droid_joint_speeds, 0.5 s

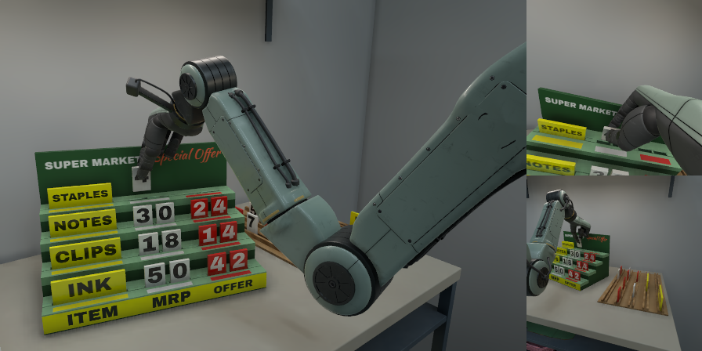R joints -34 28 112 -15 -87 42, 650 349 205, 24 38 -89, 97 -16 20, 0, tips 19 46 149, 22 65 151, 8 54 76, -14 51 68. Torso joints 633. Base. Camera -169 424 416, 90 -35 -27, -36 -93 3

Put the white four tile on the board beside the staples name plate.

[0.01, -0.01, -0.07, 0.04, 0.10, -0.01, 1.00, 0.000, 0.000, 0.000, 0.000, 0.000, 0.000, 0.000, 0.000, 0.000, 0.000, 0.000, 0.000, 0.000, 0.000, 0.000, 0.000]
